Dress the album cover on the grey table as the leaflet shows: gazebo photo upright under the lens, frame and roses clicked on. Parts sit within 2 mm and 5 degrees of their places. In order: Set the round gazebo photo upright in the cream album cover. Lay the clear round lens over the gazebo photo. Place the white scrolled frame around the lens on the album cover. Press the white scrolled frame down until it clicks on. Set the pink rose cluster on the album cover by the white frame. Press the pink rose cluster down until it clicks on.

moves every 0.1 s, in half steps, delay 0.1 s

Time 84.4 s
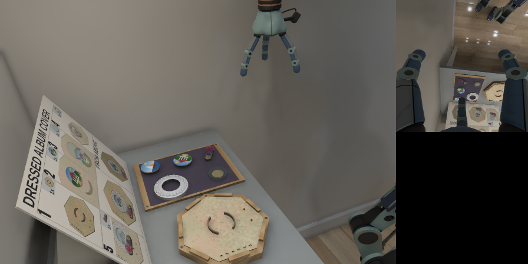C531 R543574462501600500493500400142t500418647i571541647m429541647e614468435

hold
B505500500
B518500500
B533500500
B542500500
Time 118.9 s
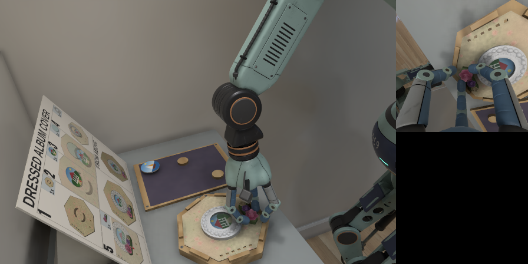C531 R519623369513599489423517561028t500479646i521510646m480510646e565498400

Rt500493500i502503500m496504500
Ri502503500m496504500
hold
hold
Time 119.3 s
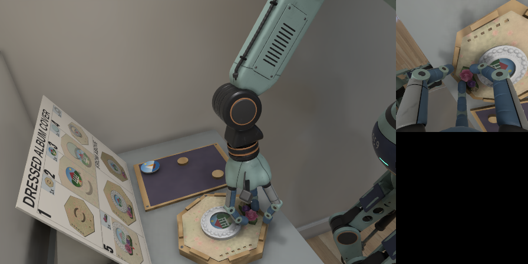C531 R519623369513599489423517561038t500473646i523513646m476514646e565498400

hold
R499484503t500504500i497499500m504498500
R497468505501496502500m504498500
R493474513505470509500i497498500m504498500
R488488521508442519500t500504500i497498500m504498500
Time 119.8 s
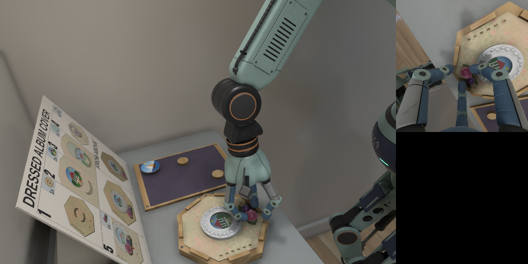C531 R518619370512599490420515558033t500476646i521512646m479512646e567495401

R486496523510436520500i497498500m504498500
R488498523509446516500t500504500i497498500m504497500
R493500513507470508500t500504500i496498500m504497500
R497500505m504497500
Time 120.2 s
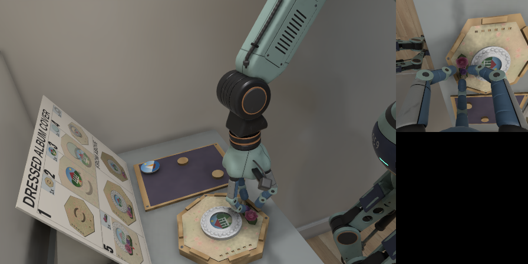C531 R516618375502600499402502521024t500480646i518510646m483510646e569492401

Rt500504500i496498500m504498500
R500500500500500500500t500504500i496498500m504498500
Rm504498500
Rt500504500i496498500m504497500
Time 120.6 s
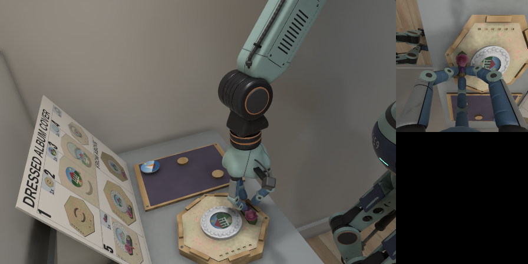C531 R515618375501600500402501519014t500485646i513508646m488507647e569492400

Rt500504500i496498500m504497500
Ri496498500m504497500
Rt500504500i496498500m505498500
Rt500504501i496497500m505498500
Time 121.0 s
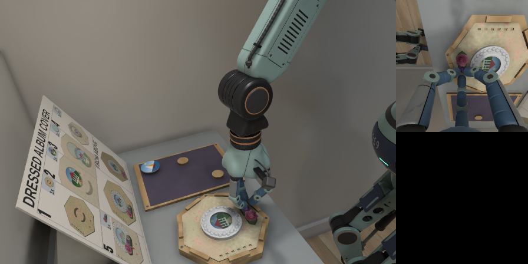C531 R515618375501600500402501519005t500489646i509506646m492504647e569492400

Rt500504501i496497500m504498500
R500502500t500505500i495497500
R500510500t500504498i496498498m505497497
R500520500t500505497i493496496m507496496
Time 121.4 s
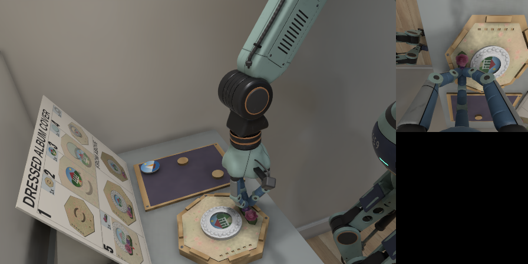C531 R515619375501600500402501519000t500492648i507504648m494504648e569493400

R500524500t500505497
R500524500m507496496
R502530499
R501534497
